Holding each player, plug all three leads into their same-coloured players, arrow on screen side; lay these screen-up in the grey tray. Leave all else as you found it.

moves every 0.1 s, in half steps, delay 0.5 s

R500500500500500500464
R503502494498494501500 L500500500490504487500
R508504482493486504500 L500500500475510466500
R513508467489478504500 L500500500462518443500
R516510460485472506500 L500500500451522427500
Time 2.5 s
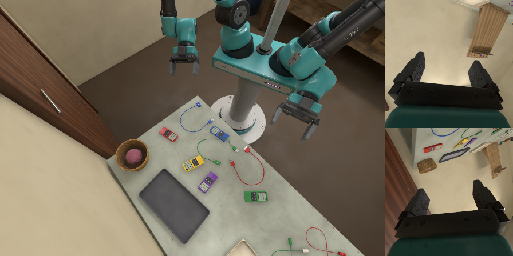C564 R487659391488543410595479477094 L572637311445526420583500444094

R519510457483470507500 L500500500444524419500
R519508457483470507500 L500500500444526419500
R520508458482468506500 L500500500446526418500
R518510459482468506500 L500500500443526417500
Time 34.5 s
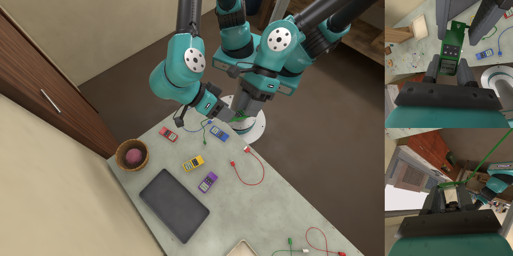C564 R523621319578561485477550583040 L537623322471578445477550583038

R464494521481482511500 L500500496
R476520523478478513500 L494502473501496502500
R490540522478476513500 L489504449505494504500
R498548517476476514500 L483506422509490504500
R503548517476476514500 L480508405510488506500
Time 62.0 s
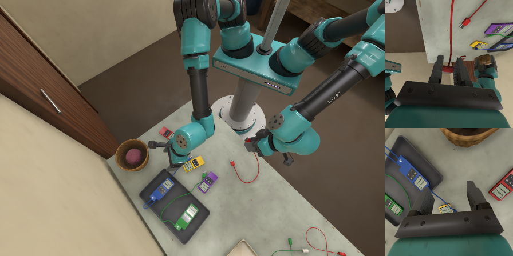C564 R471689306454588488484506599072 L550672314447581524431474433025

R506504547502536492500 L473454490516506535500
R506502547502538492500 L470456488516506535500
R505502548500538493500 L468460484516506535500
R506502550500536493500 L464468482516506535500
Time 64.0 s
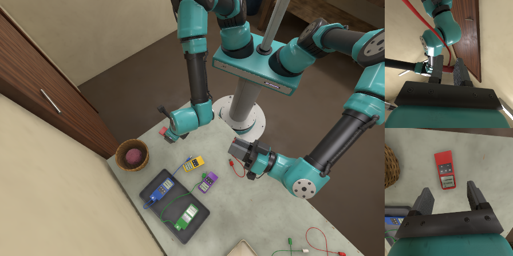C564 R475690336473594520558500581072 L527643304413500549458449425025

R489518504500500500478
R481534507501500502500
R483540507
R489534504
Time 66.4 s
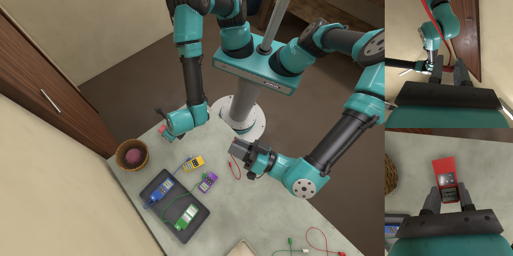C564 R471694337473595519558500581039 L527643304413500549458450425025

R536436495474490476500
R538436494473490474500
R538436494473488474500
R538434494474488476500
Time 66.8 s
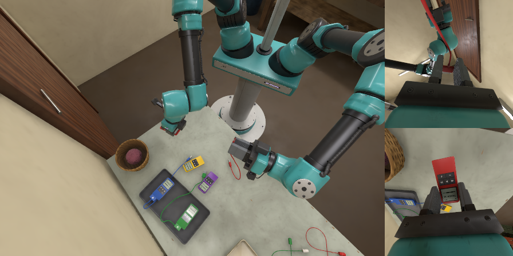C564 R476679336489599499552507585039 L527643304413500549458450425025

R537434497474490476500
R539432496473488474500
R539434496474488476500
R539432496474488476500
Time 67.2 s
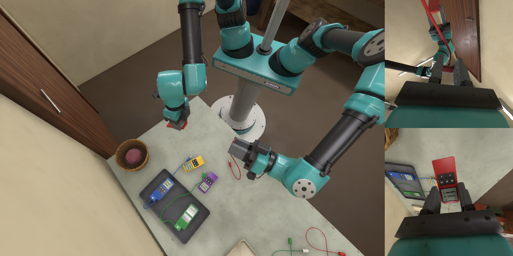C564 R485665335508597479547515587039 L527643304413500549458450425025

R537432497473488474500
R537432497473488474500
R536432495474488476500
R537432497476488475500 L497498502
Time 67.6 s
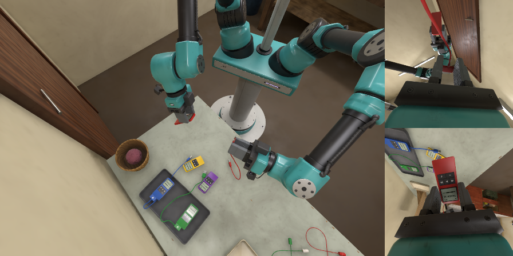C564 R493650334527588462543524587039 L527643304413500549458450425025

R536432498475488473500 L480498514
R536432498473488474500 L458496527
R537432500473488474500 L437494539
R537432500473488474500 L426490548
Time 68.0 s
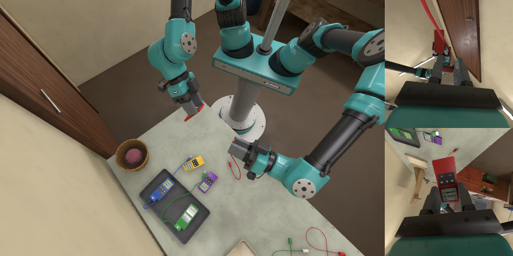C564 R501636333545573449541534585039 L527643304413500549458450425025

R535438493474488476500 L430478554
R531450486478488478500 L445468553
R518478487488492486500 L473470537
R501504490494498494500 L494480517
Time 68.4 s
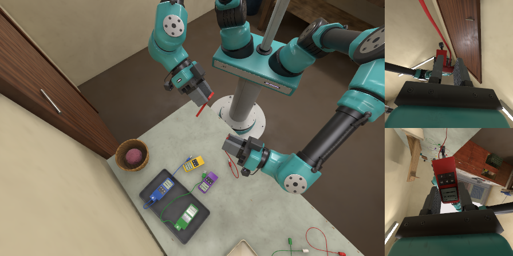C564 R509621332561552441541543580039 L521642308413500549458450425025

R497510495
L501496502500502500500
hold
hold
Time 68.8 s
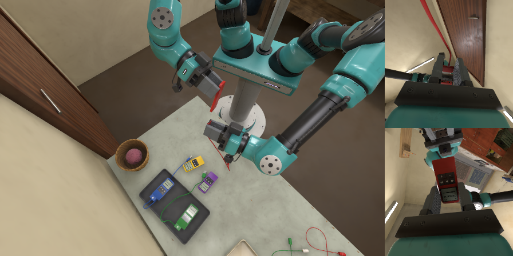C564 R516609331573531439542549576039 L508637319413500549458450425025

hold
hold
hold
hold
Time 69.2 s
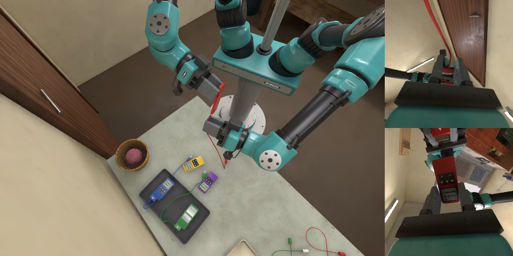C564 R516610330573529439543550575039 L508635320413500550457450425025

hold
hold
hold
hold
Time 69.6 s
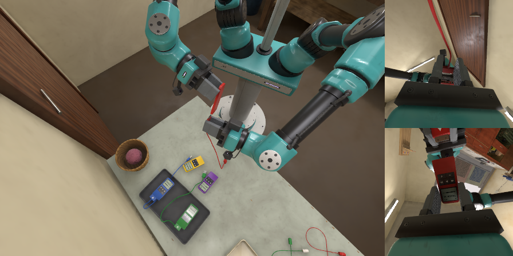C564 R516610330573529439543550575039 L508635320413500550457450425025

hold
hold
hold
hold
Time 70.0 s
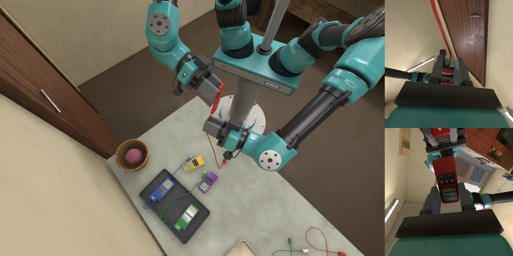C564 R516610330573529439543550575039 L508635320413500550457450425025

hold
hold
hold
hold
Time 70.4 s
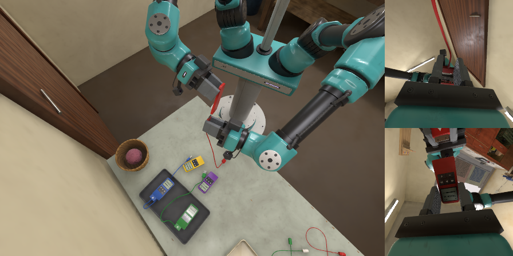C564 R516610330573529439543550575039 L508635320413500550457450425025

hold
hold
hold
hold
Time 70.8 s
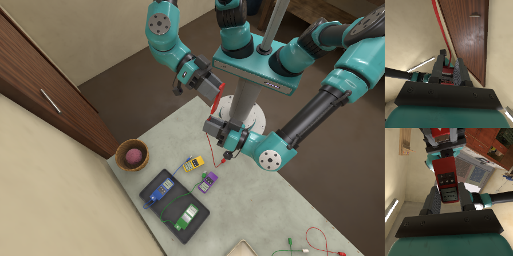C564 R516610330573529439543550575039 L508635320413500550457450425025

hold
hold
hold
hold
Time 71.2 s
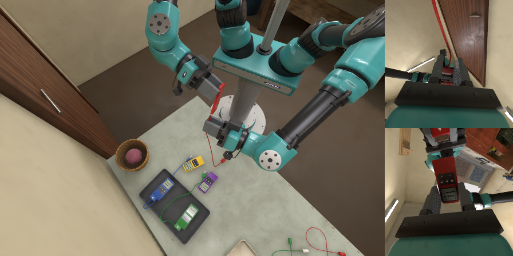C564 R516610330573529439543550575039 L508635320413500550457450425025

hold
hold
hold
hold
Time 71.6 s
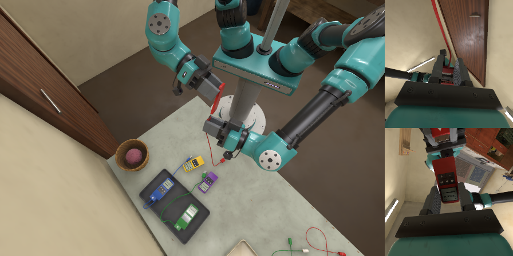C564 R516610330573529439543550575039 L508635320413500550457450425025

hold
hold
hold
L508490502501498502500
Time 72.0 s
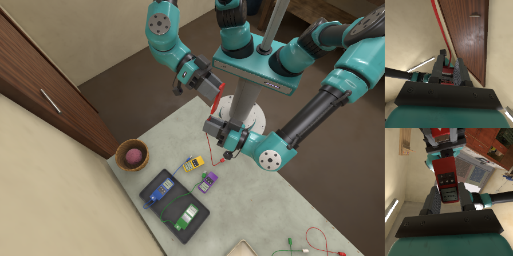C564 R516610330573529439543550575039 L508635320413500550457450425025

L515480505
L512480505501498502500
L506488503
L505492504
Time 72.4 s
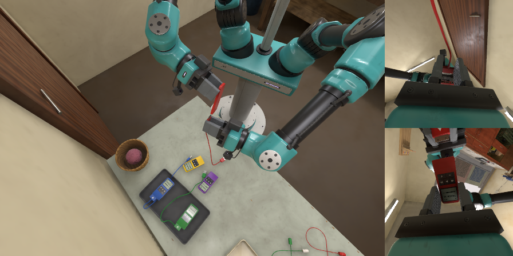C564 R516610330573529439543550575039 L508635320413500550457450425025

L505494504
L502494503
L502492503
L502492503500504500500
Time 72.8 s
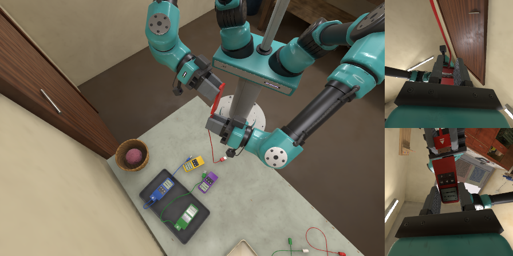C564 R516610330573529439543550575039 L510631321412499548459450424025

L502490503499504498500
L502490503501498502500
L503490505503492505500
L502490503502496503500
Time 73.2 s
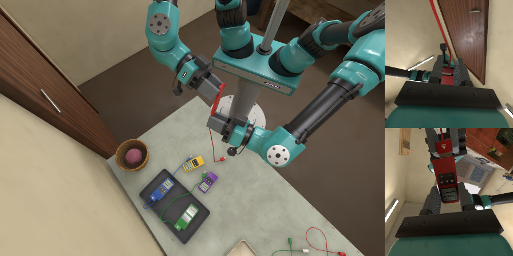C564 R516610330573529439543550575039 L511630322412499548459450424025

L502490503500504500500
R498508497 L500492504
hold
hold
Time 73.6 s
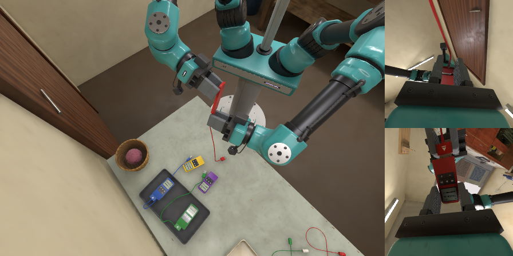C564 R516609330574529439543550575039 L511629322412499548459450424025

hold
L504486507
L506478510
L503480510
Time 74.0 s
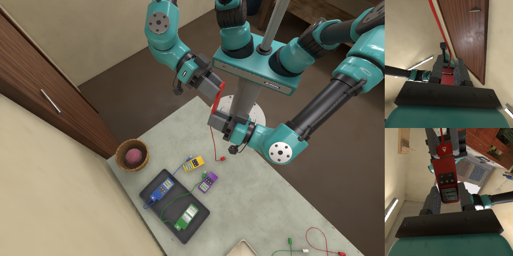C564 R516609330574529439543550575039 L511629322412499548459450424025

L501486506
L498498501
L496508498
L497508495
L498506497
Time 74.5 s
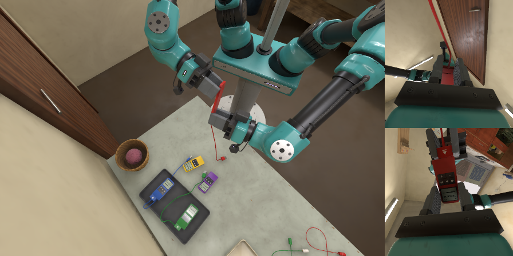C564 R516609330574528439543549576039 L512627323412500547459450423025

hold
hold
hold
hold
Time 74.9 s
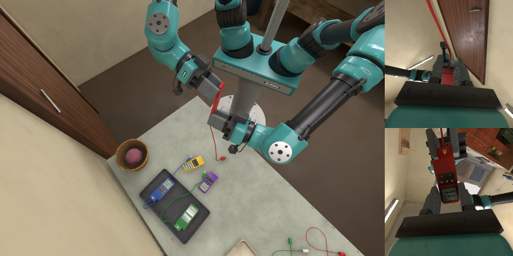C564 R516610330574529439543550575039 L511629322412499548459450424025

hold
L500500500
L501498502500500500515
hold
L500498500
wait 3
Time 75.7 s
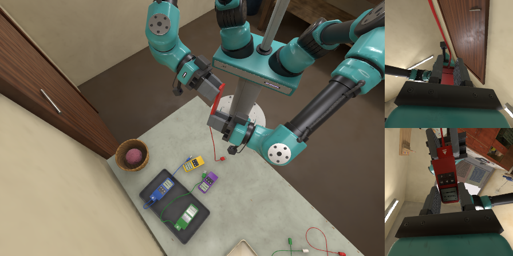C564 R516610330573530439543550575039 L511629322412498548459450424025

hold
hold
hold
hold
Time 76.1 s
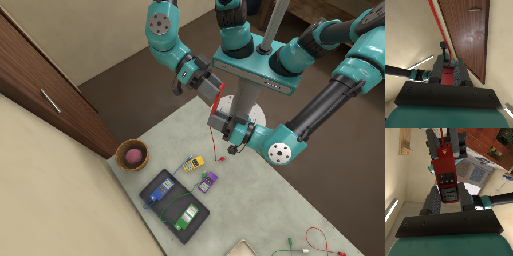C564 R516610330573529439543550575039 L511629322412498548459450424025

L521508485
L545512469
L569508464
R496500498501498502500 L587500470
R481506488501496509500 L597488481
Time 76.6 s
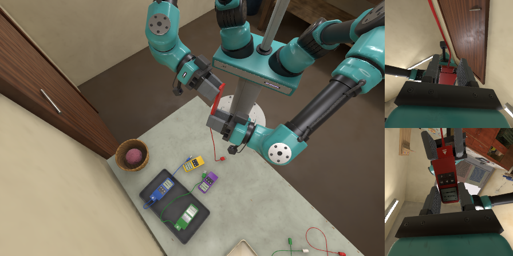C564 R516610330573529439543550575039 L511629322412498548459450424040

R463514475501494518500 L593478493
R446520462503490526500 L564480500
R433526453505488532500 L535488501
R426528448504488535500
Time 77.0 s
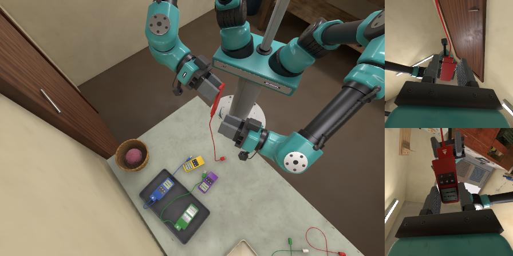C564 R516610330573530439543550575039 L522630316412498548459450424040

R426526448502488536500 L503498501
R424528449502488536500 L500500500
R425526451504488535500
R423526447504488535500
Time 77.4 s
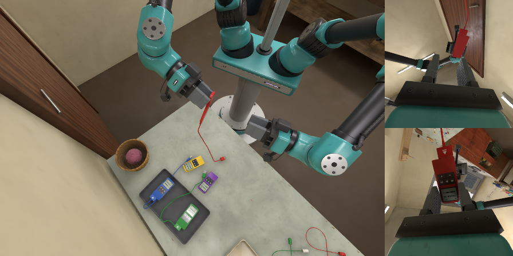C564 R507614323572542444530554579039 L539627315412498548459450424040

R426528448502488536500
R428532447502486536500
R436538445504486535500
R455556443504488535500
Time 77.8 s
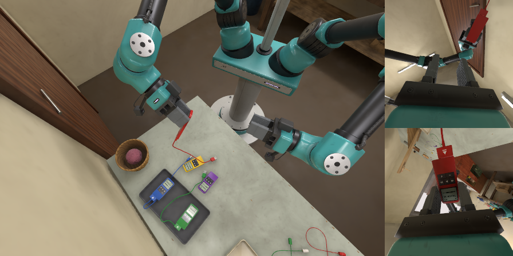C564 R490620313564561452508557582039 L540626315412498548459450424040

R478568446502488536500
R498576448502486536500
R511576452502486536500
R519580452505486536500
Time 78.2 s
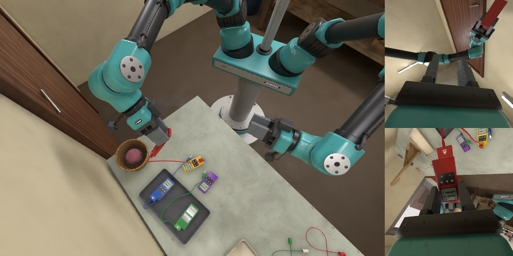C564 R474626302550577460485553583039 L540626315412498548459450424040

R518578455504488535500
R520580454502488536500
R519578457502486536500
R521578456504486535500
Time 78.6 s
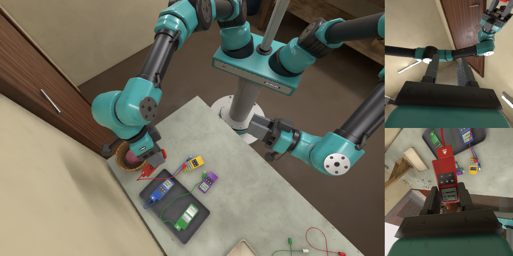C564 R471641290533588467464544582039 L540626315412498548459450424040

R518576455504486535500
R520576454502486536500
R518578455502486536500
R515582461502488531500
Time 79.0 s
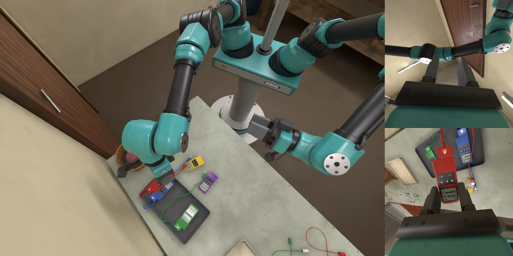C564 R474658281511595471446530579039 L540626315412498548459450424040

R512584470502490527500
R508562482500494516500
R503534494
R500514500
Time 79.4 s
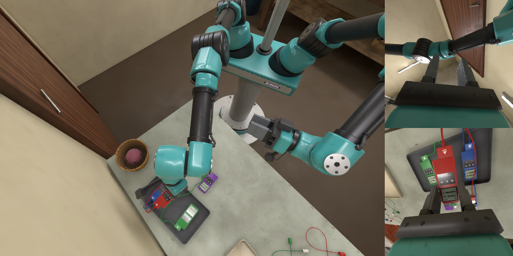C564 R478674271489596474433512573039 L540626315412498548459450424040

hold
hold
hold
hold
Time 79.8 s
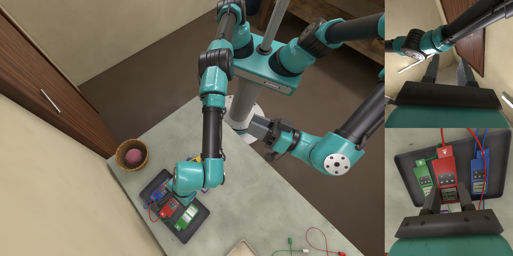C564 R480689266476594475427500569039 L540626315412498548459450424040

R502514508
R504526514503500501500
R503532512
R502530508500500500500
R499526503497500499500
R500520500
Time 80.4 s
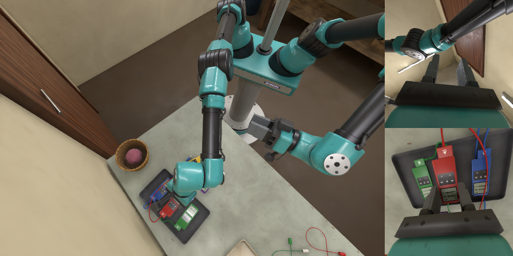C564 R480690266476594475427500569039 L540626315412498548459450424040

R500516500
R498514501
R498512501
R501508502502500499510
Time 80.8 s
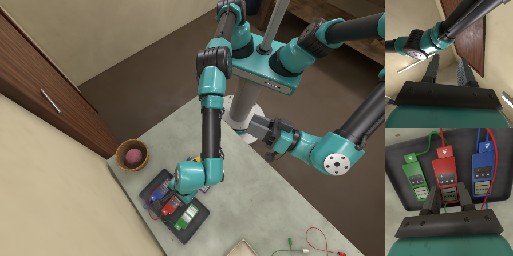C564 R481696269476594475427499569039 L540626315412498548459450424040

hold
R500502500
R500500500
R500498500
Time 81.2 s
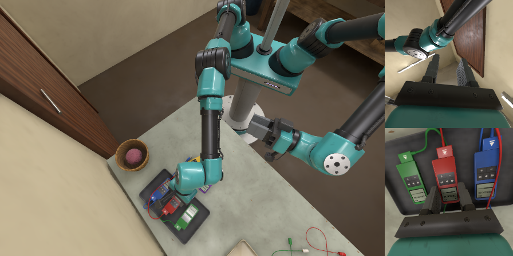C564 R480700269476594474427500569039 L540626315412498548459450424040

hold
hold
hold
R504474502
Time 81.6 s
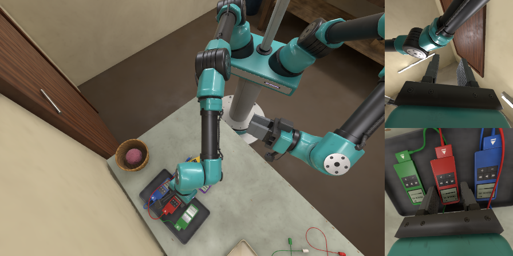C564 R481701269476594475427500569049 L540626315412498548459450424040

R504448507500500500531
R500426523
R494420541
R486418556
R481428567
R477430571
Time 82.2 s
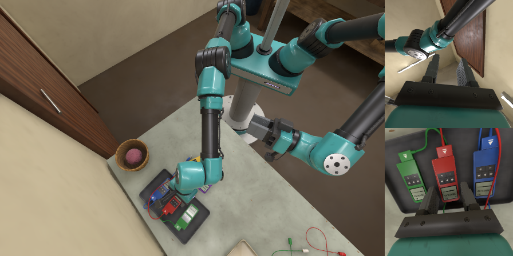C564 R481697269476594475427500569049 L540626315412498548459450424040

R479436568
R486456547
R492476526
hold
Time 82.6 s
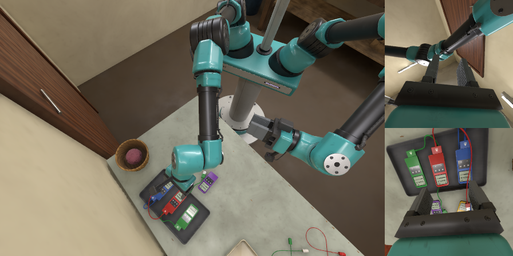C564 R479680279476594475427500569080 L540626315412498548459450424040

hold
hold
hold
hold
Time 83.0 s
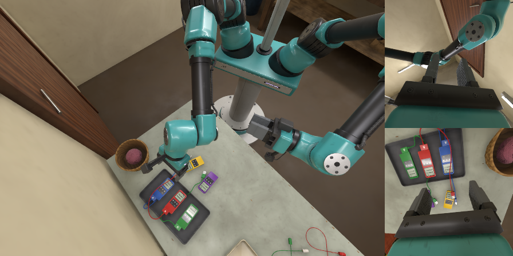C564 R475668291476594475427500569080 L540626315412498548459450424040

hold
hold
hold
hold
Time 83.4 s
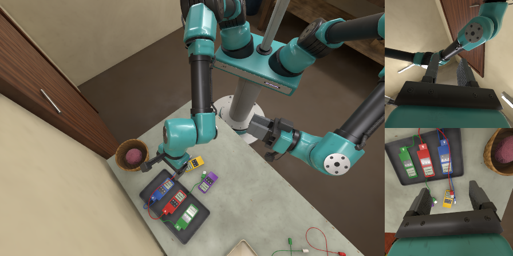C564 R475668292476594475427500569080 L540626315412498548459450424040

hold
hold
hold
hold
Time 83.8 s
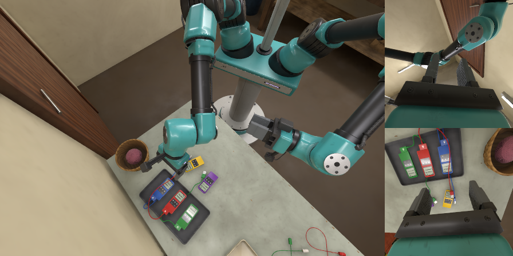C564 R475668292476594475427500569080 L540626315412498548459450424040

hold
hold
hold
hold
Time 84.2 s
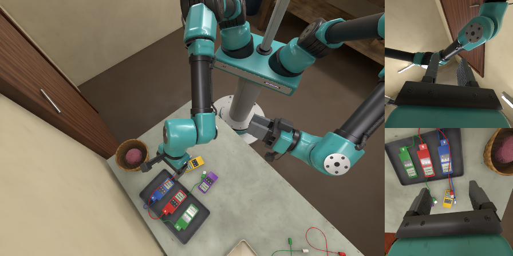C564 R475668292476594475427500569080 L540626315412498548459450424040

done
